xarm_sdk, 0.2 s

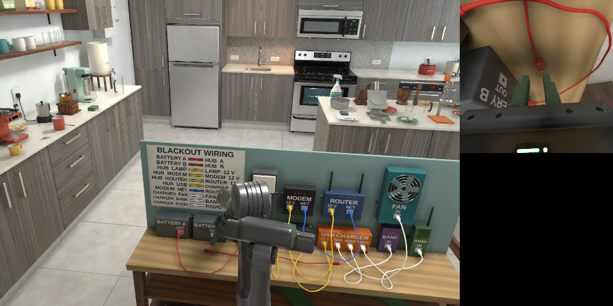R 495 201 64, 7 49 -87, -99 15 0, 22. Base. Camera -682 6 983, 91 10 -40, 12 -99 2
arm.set_servo_cartesian([495.5, 201.0, 63.9, 179.8, 29.8, -98.9])
arm.set_gripper_position(169)
base.move(0.0, 0.0, 0.0)

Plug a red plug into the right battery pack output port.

arm.set_servo_cartesian([491.6, 210.4, 57.1, 179.7, 29.8, -90.4])
